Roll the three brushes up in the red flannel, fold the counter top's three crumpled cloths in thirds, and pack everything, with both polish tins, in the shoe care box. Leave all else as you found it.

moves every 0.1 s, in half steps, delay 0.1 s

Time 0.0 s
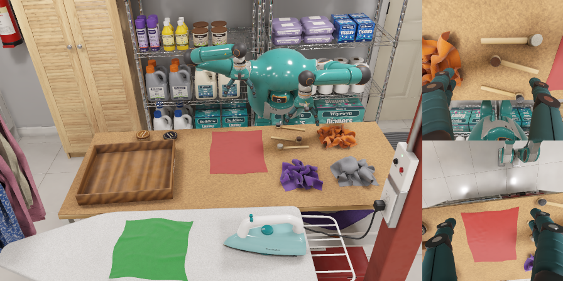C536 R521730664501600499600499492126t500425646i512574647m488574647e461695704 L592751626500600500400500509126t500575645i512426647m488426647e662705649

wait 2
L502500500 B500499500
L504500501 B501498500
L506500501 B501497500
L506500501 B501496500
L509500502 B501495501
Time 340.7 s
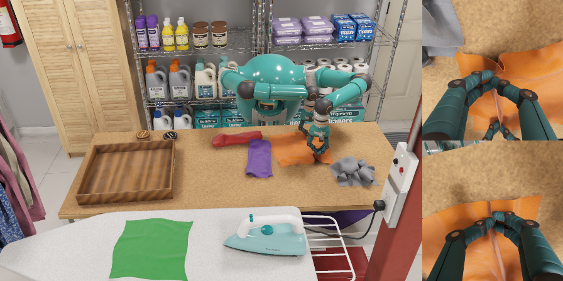C536 R605775633504600500599496484000t500495642i512507644m488507645e528712640 L602766588500600500402500519000t500504642i512493646m488494645e659709636

Ri500487494
Rt500515492m500487494
hold
Ri500487494m500487494
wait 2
R498484498500498500500 L500494500500498498500
R496466499500496500500 L498488498500494498500
R492458500 L493484497499494496500
R488458500500496500500 L490484500499494496500
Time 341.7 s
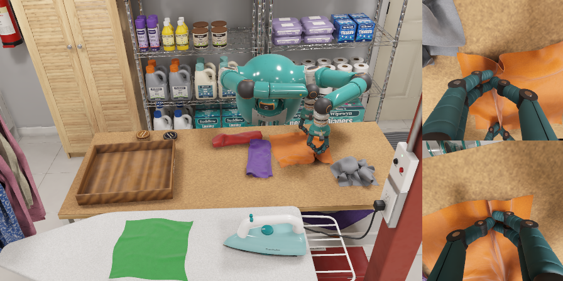C536 R604770633504600500599496486000t500495642i512507644m488507645e527709640 L602765588501600500401501516000t500504642i512493646m488494645e658707636

R485460499500496498500 L488484500499494496500
R484464499500496498500 L485482499499494496500
R482466500 L483480497499494496500
R477468499500498500500 L481480498499494496500
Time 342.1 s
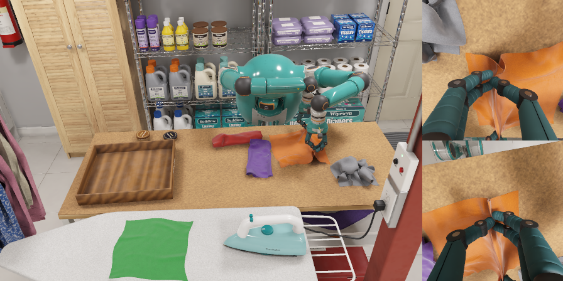C536 R601762633505600499599495489000t500495642i512507644m488507645e522705641 L599761588504600499401504512000t500504642i512493646m488494645e654705635

R471468500499498494500 L475476499499498494500
R465470499500498488500e446486497 L467474501500500488500
R459476498499500486500e434490497 L457474499499500486500
R453480500499500486500i500487494e430496498 L453478500499500486500
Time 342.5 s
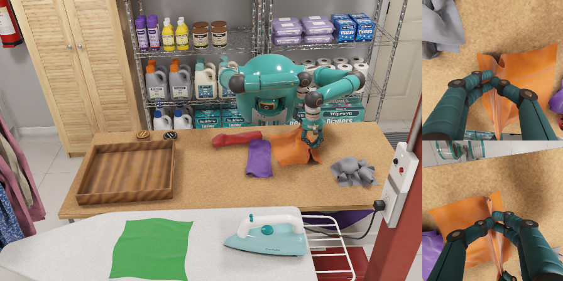C536 R595755633511599499599489490000t500495642i512507644m488507645e511703640 L593756587511599499401511511000t500504642i512493646m488494645e645702633

R451486502499500486500e427500501 L453484500499500484500
R453490502499500486500 L453490500497500484500
R451494500499500486500 L451494500497500484500
R451498500499500484500 L451496500499500484500
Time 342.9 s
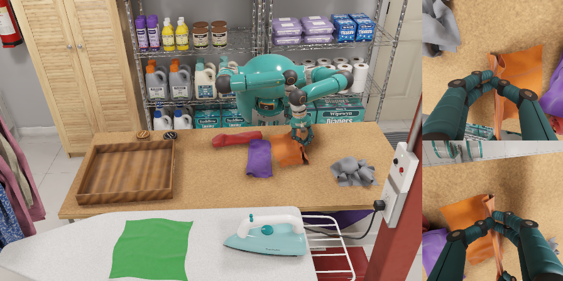C536 R583752633523597498597477490000t500495642i512507644m488507645e495704641 L582752587523597497403524510000t500504642i512493646m488494645e630700630

R451504500499500484500 L449502500499500484500
R451508500499500484500 L451510500499500484500e421494504
R453514502499500486500 L453514502497500484500e422492508
R453520502499500486500 L453516500497500484500e424508508
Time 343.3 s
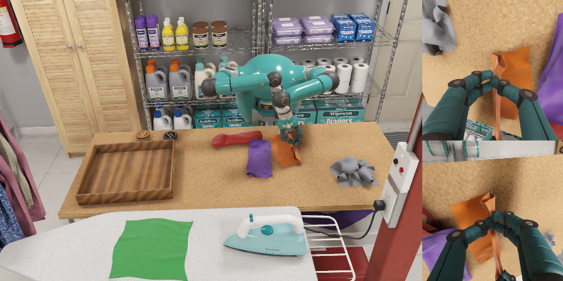C536 R573753633535594497593465490000t500495642i512507644m488507645e478709644 L571754587535594496407535510000t500504642i512493646m488494645e613700631

R455526501499500486500 L457524499499500486500e428520507
R459530498499500486500 L459530498499500486500
R463532500497500486500 L463532500497500486500
R467534501497500486500 L467534501498500488500
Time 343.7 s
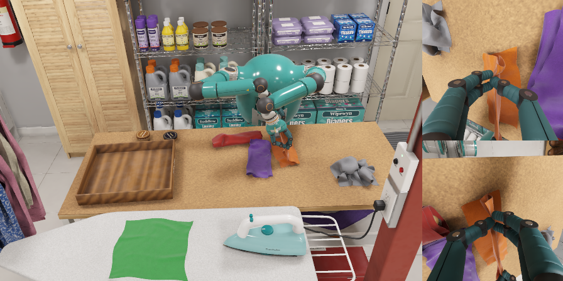C536 R565759633544590496589456491000t500495642i512507644m488507645e464716649 L563759587544590496411544509000t500504642i512493646m488495645e597705633

R475532499500500490500m500487494 L475532497498500490500
R481530498501500494500 L479530496499502494500
R483530497499500496500 L485530497499502496500
R485528499499500496500e481510514 L487528499499500496500
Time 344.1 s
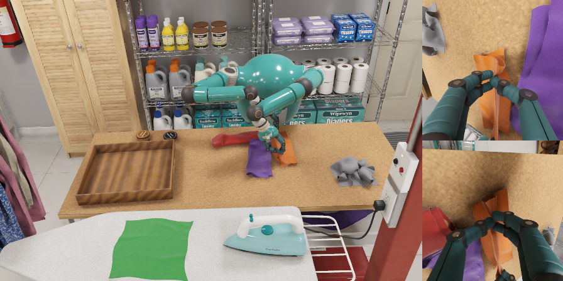C536 R559766632550586495586449491000t500495642i512507644m488507645e457722653 L558766587550586495414550509000t500504642i512493646m488495645e589712634

R490528500499500496500 L489528498499500494500
R494526499499500496500 L492526500i500516492
R496516499 L496516499500500498500
Rt500515492i500487494
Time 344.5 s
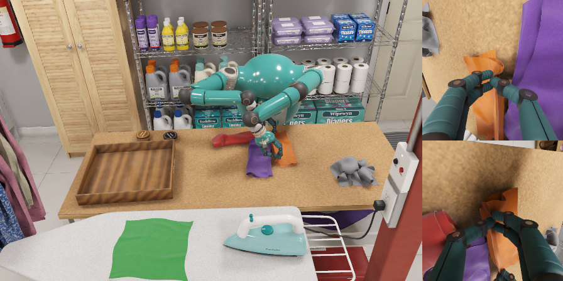C536 R558771632553585495584447491000t500495642i512507644m488507645e454724655 L556771587552585494416553509000t500504642i512493646m488495645e585716635

hold
hold
R504498501t500513493i500488495m500488495 L502498500t500486493i500514493m500513494
R506496499t500504498i500496498m500496498 L504496499t500495498i500506497m500505498
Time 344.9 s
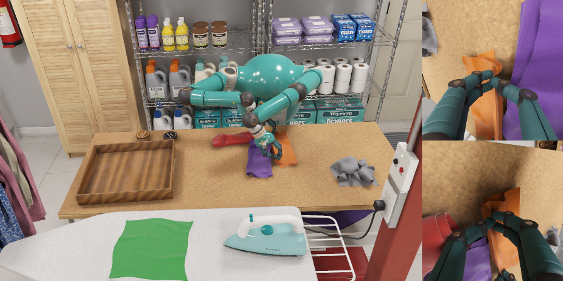C536 R558771632553585495584447491000t500495642i512507645m488507645e454724655 L556771587553585494416553509000t500504642i512493646m488495645e585716635

R506496499t500493502i500505501m500505501 L504496499t500508502i500496500m500494500
R506496499t500489503i500508502m500507502 L504496499t500510503i500495501m500493501
R504496499t500485503i500512502m500512501 L504496499t500517503i500489501m500487501
R504496499t500491502i500507501m500507501 L504496499t500509502i500494501m500493501
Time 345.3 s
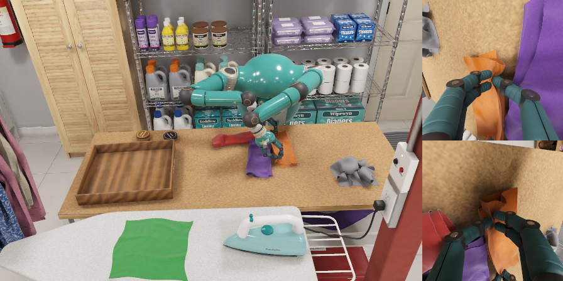C536 R559770632553585495584447491010t500486645i512513646m488513646e455724654 L557770586552585494416553509007t500513645i512488646m488488646e586715635

R506496499t500492500i500507500m500507500 L504496499t500509500i500491500m500491500
R506496499t500497500 L504496499t500503500i500496500m500496500
R506496499t500495500i500506500m500506500 L504496501t500506500i500493500m500494500
R506496499t500496500 L504496501t500503500i500496500
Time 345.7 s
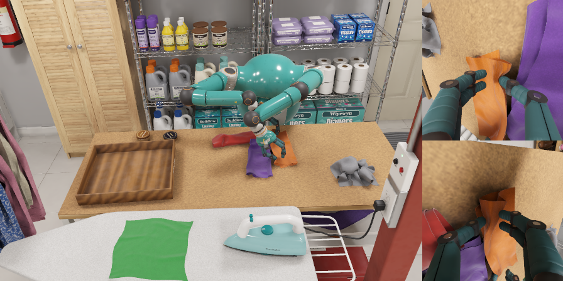C536 R560769632553585495584447491025t500478645i512521646m488521646e456724653 L558769586553585494416553509025t500522646i512480647m488480646e587714634

R506496499t500494500i500506500m500506500 L504496499t500506500i500494500m500494500
R504494501t500496500 L502494500t500504500
R502480502501500506500 L500480500501500506500
R500466500501500514500 L498468500503500514500
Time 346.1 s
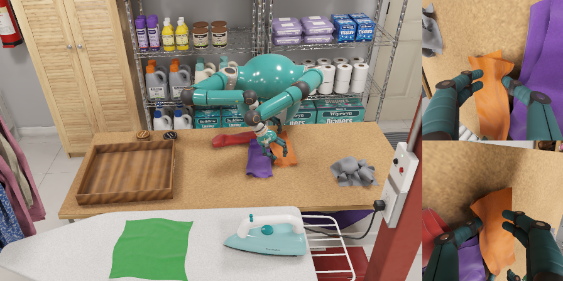C536 R561766632550586495586450491035t500474645i512525646m488525646e458722652 L558766586550586495414550509034t500526646i512475647m488475646e589712634

R500462500501500516500 L500464500501500516500
R498466500503500516500 L502466500501500516500
R496468499501500516500 L508468500501500516500
R496472499501500516500 L520472500503500516500
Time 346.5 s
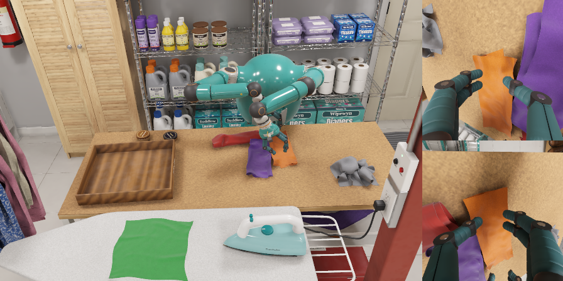C536 R560759632539592496592461491035t500474645i512526646m488526646e463715650 L559759586539592496409539510035t500527646i512475647m488475646e596706633

R496476501503500514500 L537474500503500516500
R494476501501500514500 L549476500501498514500
R494476501501500516500 L558478502501498514500
R494478501501500516500 L562480503503500516500
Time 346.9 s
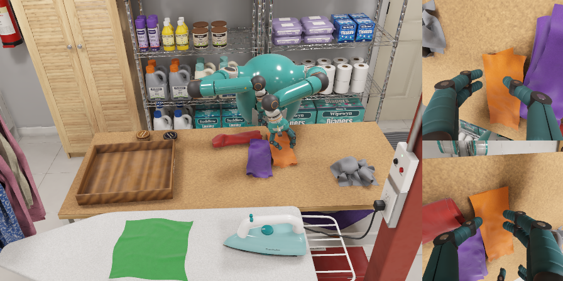C536 R559754632528596497595471490035t500474645i512526646m488526646e468710648 L570754587528596497405529510035t500527646i512475647m488475646e613700631

R492480500501500514500e520470500 L566480503503500516500
R490480500501500514500 L564480503503500514500
R484480501503500514500 L560480504501500514500
R480480500503500514500 L556482505501500514500
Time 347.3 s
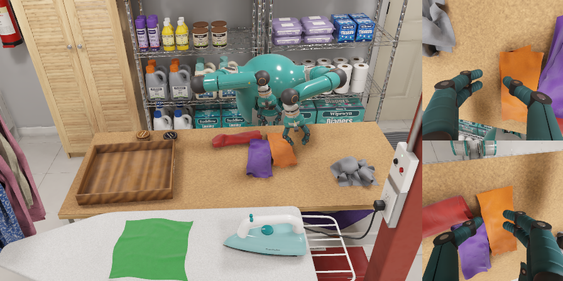C536 R556750632519598498598481490035t500474645i512526646m488526646e472705648 L582750587519598498402519510035t500527646i512475647m488475646e632698632

R473482499501500514500 L556484505503500514500
R467482499501500514500 L558482504503500514500e565492519
R459482498501500514500 L560482504502500512500
R455482499503500514500 L560482506502500512500
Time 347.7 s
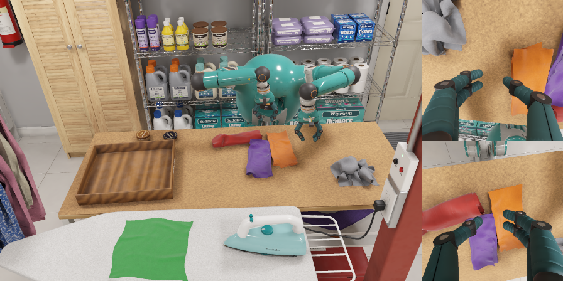C536 R547745632508600499599492490035t500474645i512526646m488526646e471702650 L596746588508600499401508510035t500527646i512475647m488475646e647697636

R451484498503500514500 L561484508503500514500
R453486498501500514500 L557486507501500514500
R471492498 L535494503
R490498500501500504500 L513498501
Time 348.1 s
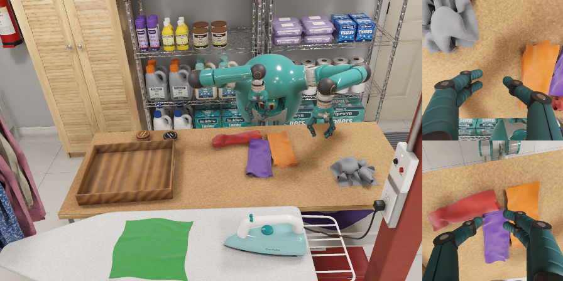C536 R539743632501600500599499490035t500474645i512526646m488526646e468700652 L605744590500600500401500510035t500527646i512475647m488475646e659698641

hold
hold
hold
L498500500
L496500499
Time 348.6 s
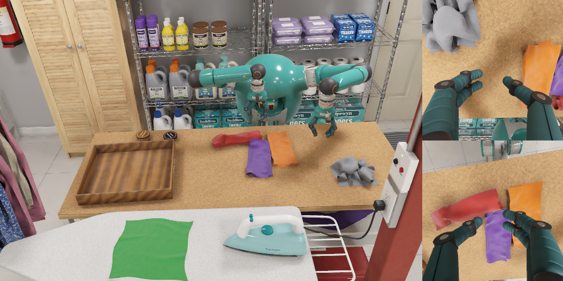C536 R539743632500600500599500490035t500474645i512526646m488526646e468700652 L605743590500600500401500510035t500527646i512475647m488475646e659698641

L496500499 B500502500
L494500499 B500503500
L494500501 B500504500
L490500500 B500505500
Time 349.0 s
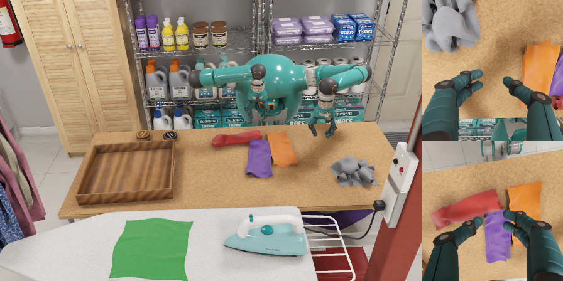C536 R540743631500600500599500490035t500474645i512526646m488526646e469700652 L605744589500600500401500510035t500527646i512475647m488475646e659698640

L488500500 B500506501
L488500500 B500506501
L486500501 B499507501
L482500502 B499508500
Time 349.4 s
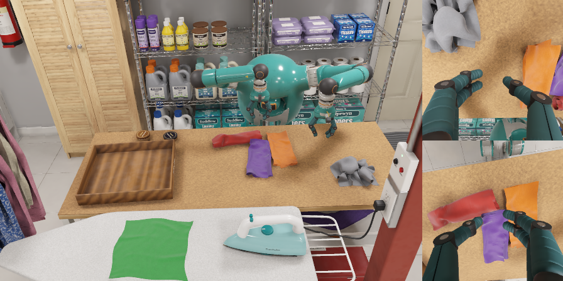C536 R543743631500600500599500490035t500474645i512526646m488526646e472700652 L605744589500600500401500510035t500527646i512475647m488475646e660697639

L482498502 B500509500
L480500500 B500510501
L477502499 B500510501
L478500501 B500511501
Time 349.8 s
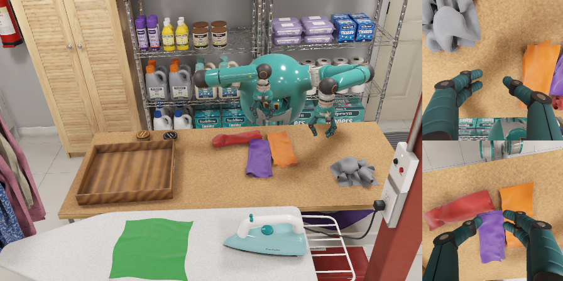C536 R547743631500600500600500490035t500474645i512526646m488526646e477700651 L605744589500600500401500510035t500527646i512475647m488475646e661697638

L474498501 B500512500
L474500501 B499513501
L474502501 B499513501
L472500502e479492496 B499514501
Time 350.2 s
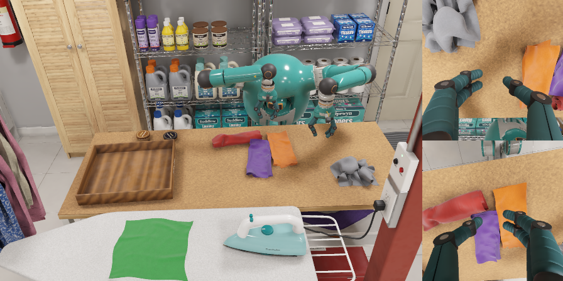C536 R553743631500600500600500490035t500474645i512526646m488526646e482700651 L605744590500600500400500510035t500527646i512475647m488475646e663697636

L469500500500502500500 B500514501
L469500500 B500515501
L467500501 B500515501
L467500501 B499516501
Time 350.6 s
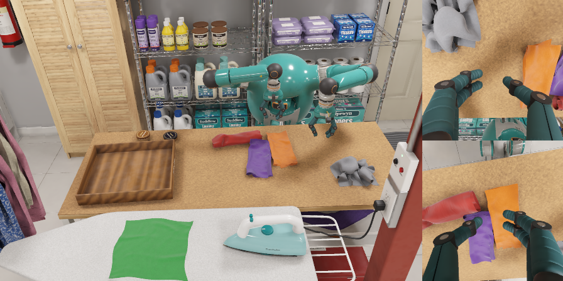C536 R559743630500600500600500491035t500474645i512526646m488526646e489700650 L605744589501600500401501510035t500527646i512475647m488475646e664696634

L465500501 B499516501
L466500503 B499516501
L465500501 B500516501
L465500501 B500517501
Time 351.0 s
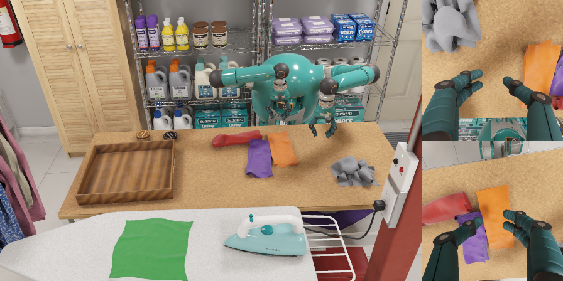C536 R567743630500600500600500491035t500474645i512526646m488526646e496700649 L606743590500600500400500510035t500527646i512475647m488475646e665696633

L464500501 B500517501
L464500501 B499517501
L464498501500502502500 B499517501
L464498501 B499518501
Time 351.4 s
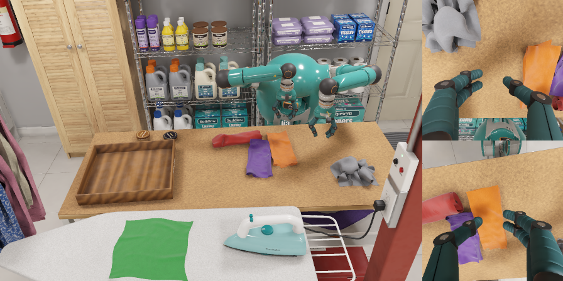C536 R575743629500600500600500491035t500474645i512526646m488526646e504700649 L605743590500600500401500510035t500527646i512475647m488475646e666696631

L465500501 B500518501
L465502501 B500517501
L464500501 B499517501
L462500502 B499517501
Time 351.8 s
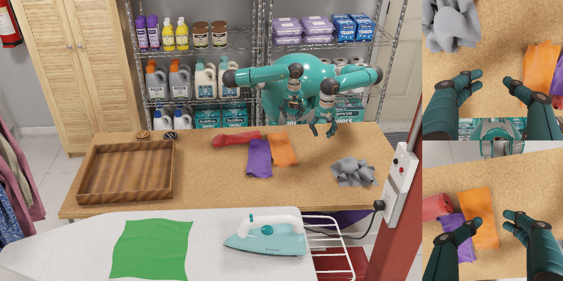C536 R583743629500600500600500491035t500474645i512526646m488526646e512700648 L606744589500600501401500510035t500527646i512475647m488475646e667697631

L466498503 B499516501
L467500501 B500516502
L467500501 B500516502
L467500501e469494507 B500516501
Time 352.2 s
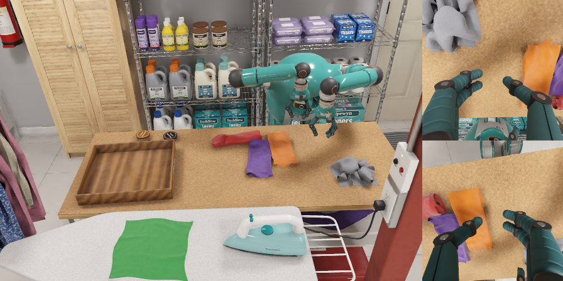C536 R591743628500600500600500492035t500474645i512526646m488526646e520700647 L606743589500600501400500510035t500527646i512475647m488475646e668697630

L470500502e468496505 B499515500
L470500502498502500500 B499514501
L470502502 B499514501
L471500500 B500514501
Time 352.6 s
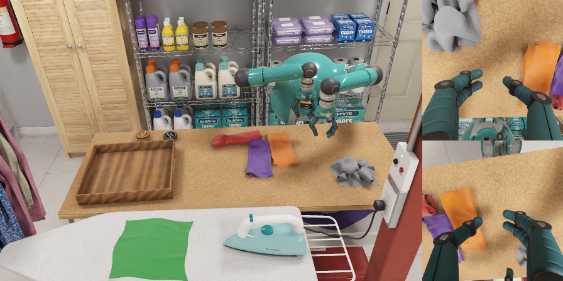C536 R597743628500600500600500492035t500474645i512526646m488526646e526700647 L606743590500600500401500510035t500527646i512475647m488475646e668697631

L473500499 B500513501
L474500501 B500512501
L474500501 B500511501
L476498501 B499511500
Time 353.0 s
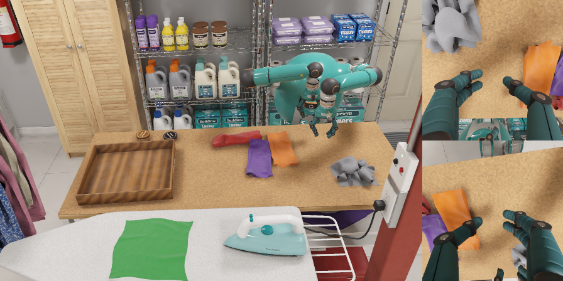C536 R603743628500600500600500492035t500474645i512526646m488526646e532700646 L606744590500600500401500510035t500527646i512475647m488475646e667698632

L480500500 B499510500
L482500502 B500510501
L482500502 B500509501
L484500499 B500508501
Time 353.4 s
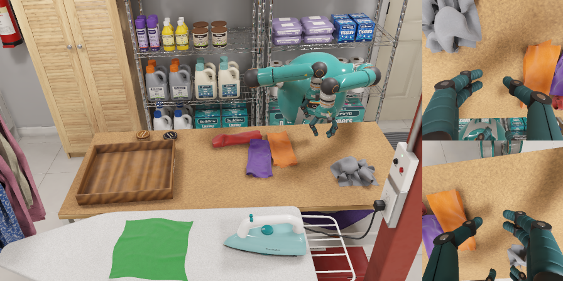C536 R607743628500600500600500493035t500474645i512526646m488526646e536700646 L606743590500600500400500510035t500527646i512475647m488475646e666699633

L486500501 B500506500
L486500501 B500506500
L488500500 B500505500
L492500500 B500504501
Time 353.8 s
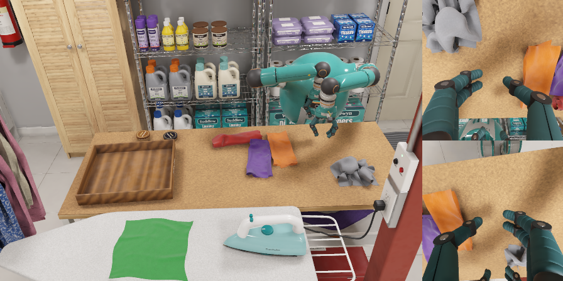C536 R611743627500600500600500493035t500474645i512526646m488526646e539700646 L606743590500600500400500510035t500527646i512475647m488475646e665700634

L494500499 B499503501
B499502500
L496500503 B500502500
L498500500
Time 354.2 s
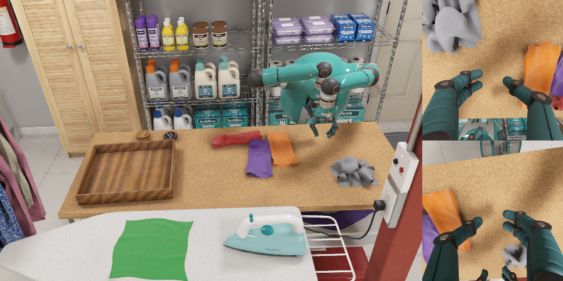C536 R612743628500600500600500493035t500474645i512526646m488526646e540700646 L606743590500600500400500510035t500527646i512475647m488475646e665700634

hold
hold
hold
hold
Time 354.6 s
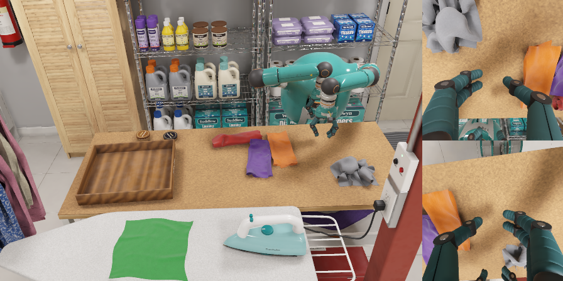C536 R612743627500600500600500493035t500474645i512526646m488526646e540700646 L607743590500600500400500510035t500527646i512475647m488475646e665700634

hold
R502504471 L527502492t500499500i500501500
R503506444500502500500t500504499i500498500m500497500 L556506482t500496499i500503499m500503499
R506508431t500502500i500497500 L569508477t500497500i500502500m500502500
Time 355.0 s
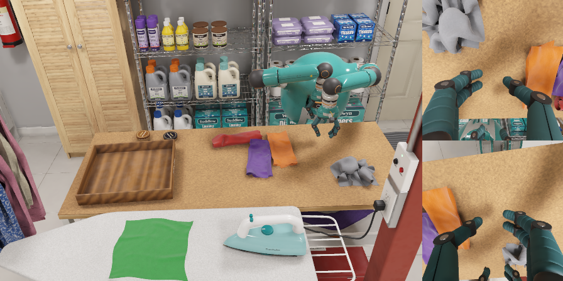C536 R612744622500600500600500492034t500474645i512526646m488525646e542701644 L612744588500600500400500510033t500526645i512475647m488475646e671699632

R504506432t500504499m500497499 L567508478t500496499i500503499m500503500
R503506434t500500501m500499500 L563506481t500500501i500501500m500501500
R503508434500502500500t500504499i500498499m500497499e528504486 L563506481t500501500m500501500
R505508434t500499501i500500501m500500501 L565506480
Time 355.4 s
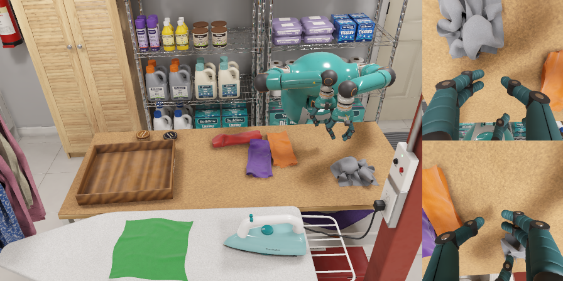C536 R613745607500600501600500491029t500477645i512523646m488522646e548704640 L627745583499600500400499510029t500524646i512477646m488477646e685699630

R506506433t500499500 L565506480502502500500
R505508434498502500500i500501501 L565506480
R503508434 L565506480
R505506434 L565506480
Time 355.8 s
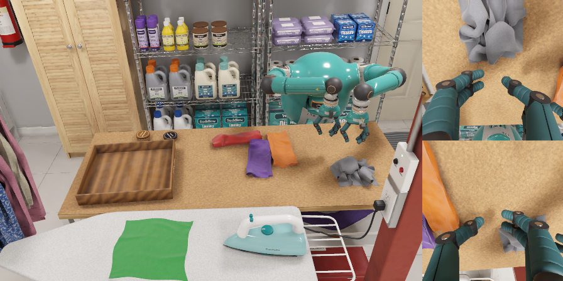C536 R614747590500600500600500490030t500476645i512523647m488523647e556706637 L643747578499600500401499510030t500524645i512477646m488477646e696700629

R505506434500502500500 L565506480
R505506434 L565506480
R505506438 L559506481
R502504461 L536504488
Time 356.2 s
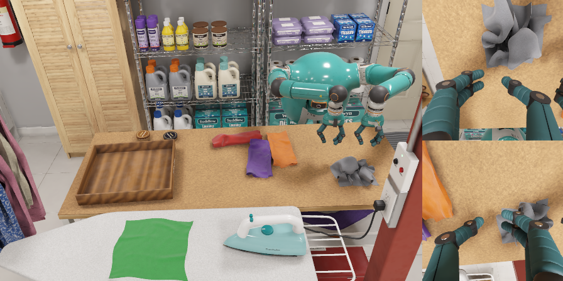C536 R615748576500600501599500489030t500476645i512523647m488523647e569708634 L656748574499600500401499510030t500524645i512477646m488477646e705702629

hold
L500500500
hold
R502500500
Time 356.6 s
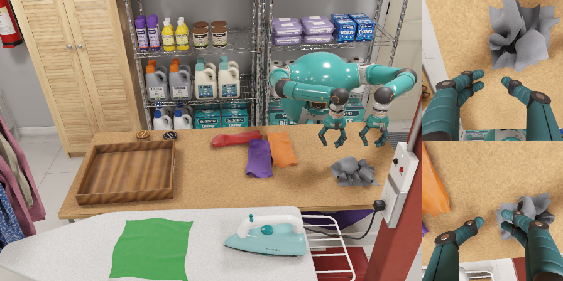C536 R615748576499600500599501489030t500476645i512523647m488523647e570708633 L656748574500600500401499511030t500524645i512477646m488477646e706702629

hold
R500500502500498498500t500496500i500504500m500504500 L500498502t500505500i500495500m500495500
R505500513502488498500t500488500i500512500m500513500 L508498509495502497500t500513500i500486500m500486500
R511500524502476498500t500480500i500520500m500521500e484494503 L516500517491502498500t500521500i500478500m500478500
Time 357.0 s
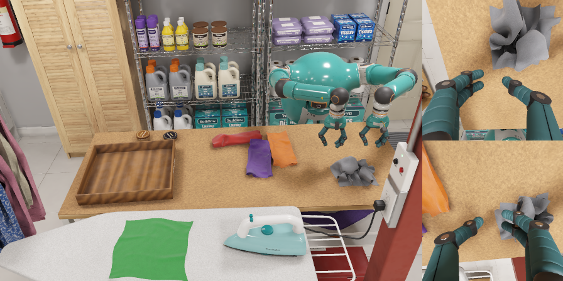C536 R616748578501600501600499496043t500469645i512529647m488529647e569708633 L658748575501600498401501511044t500532645i512470646m488470646e707701630

R514500530502470498500t500475500i500526500m500526500 L520502518491500498500t500525500i500474500m500474500e538482517
R512500528502470498500t500474500i500528499m500528499 L520502518491500498500t500526500i500472500m500473500e536486515
R512502526504470497500t500471500i500529499m500529499 L518500517491502498500t500528500i500472500m500472500e533490513
R511502524504468497500t500477500i500525499m500525499 L517502515493502497500t500521501i500477500m500477500
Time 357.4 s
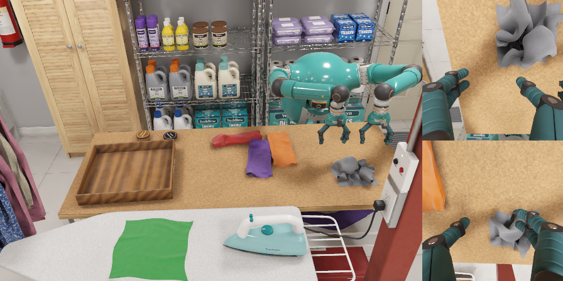C536 R618749583502600502599498516099t500442646i512558647m488558647e566708634 L661749578502600492401503512100t500559646i512442647m488442647e716699633

R511502522504468497500t500483499 L517502513491500498500t500515500
R510502520504470497500t500493500 L517504513491500498500i500493499m500492499
R510502520504470497500t500497500 L515504511491502498500t500504499m500497500
R510504518502470498500t500499500 L514502509491502498500
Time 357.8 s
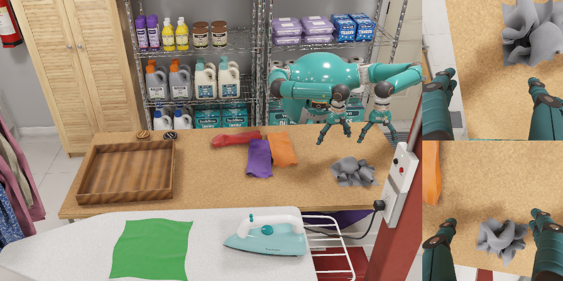C536 R621749589503600505591495541126t500426646i512574646m488574646e565709634 L665749581504599485401506512126t500574646i512427646m488426646e722698636

R510504516502470498500 L514502509491500498500i500499500
R510504516504470497500 L514504507491500498500
R509504514504470497500 L512506508491500498500
R509504512501470496500 L511506506491500498500
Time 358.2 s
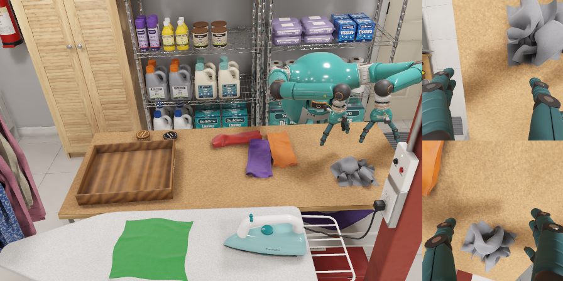C536 R623750592503600507581493558126t500425646i512574646m488574646e564710634 L668750583506598479401508512126t500575645i512426646m488426647e726697638

R509504512501468496500e498500500 L511506506493502497500
R506506511504470497500 L509506506493502497500
R506504509504470497500 L509506504491500496500
R506506509504470497500 L509506502491500496500
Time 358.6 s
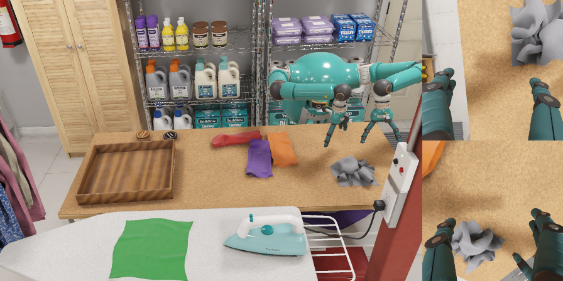C536 R625751594504599510565490576126t500425646i512574646m488574646e565711633 L670751584508596472401511512126t500575645i512426646m488426647e729697640

R506506509502470498500 L507506503491500498500
R508506507502470498500 L507508503491502498500
R508506507502470498500 L507508503491502498500
R505508505504470497500e506492501 L507508503491500498500
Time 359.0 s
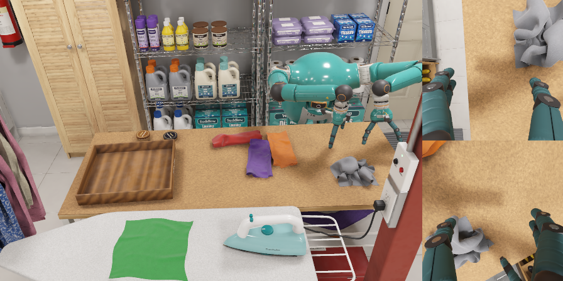C536 R626753596503599512543488590126t500425646i512574646m488574646e566713633 L672753584510593465402514512126t500575645i512426646m488426647e732697641

R503508504504468497500e505486503 L504508501491500498500
R503506504502470498500e504492501 L502508502491502498500
R505508503502470498500 L502510502491502498500
R504508501504470497500 L504510501491500498500
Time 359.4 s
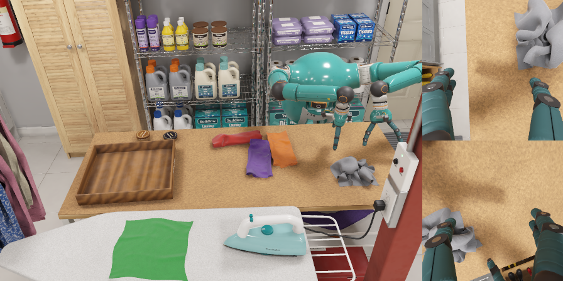C536 R627754597502599514523486596126t500425646i512574646m488574646e567711633 L673754584511591460402517512126t500575645i512426646m488426647e733698642

R502510500504470497500 L502510502491500498500
R502510500502472498500 L500510500491500498500
R502514500500482498500 L500514498
R502518498 L499520496
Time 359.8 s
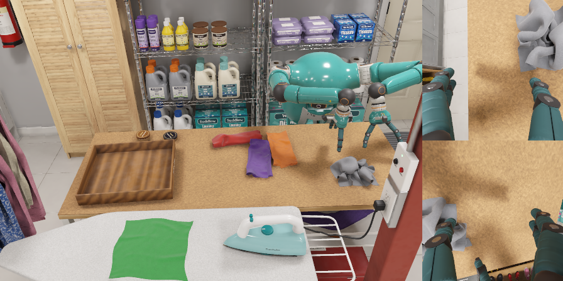C536 R627757597500599515504485599126t500425646i512574646m488574646e568714632 L673758584512588455402519510126t500575645i512426646m488426647e734698642

R500524492 L498526492
R500528490 L498530490
R500532488 L497532486
R500532488 L497532484
